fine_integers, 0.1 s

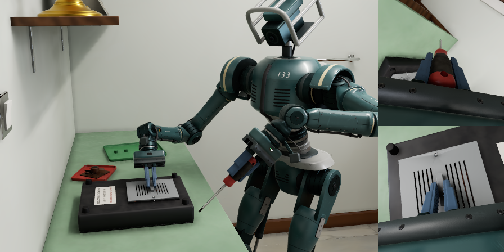R 534 -171 89, 34 58 -74, 87 -49 1, 11. L 565 265 260, 61 -36 -70, 77 7 63, 31. Base. Camera 1336 992 659, -62 -74 -25, -77 64 -1
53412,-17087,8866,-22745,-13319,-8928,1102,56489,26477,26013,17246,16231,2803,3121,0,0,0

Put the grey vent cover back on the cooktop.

53413,-17087,8615,-22743,-13314,-8936,0,56474,26478,26046,17238,16224,2806,37,0,-1,0
